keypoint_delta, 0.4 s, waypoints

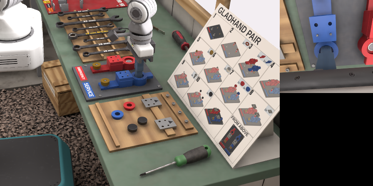R 36 732 1164, 1 100 0, -34 0 94, 0. Base. Camera 775, 3 57 82, 100 -5 0

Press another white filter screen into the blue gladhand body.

R500495499500499500500499500 B500500500
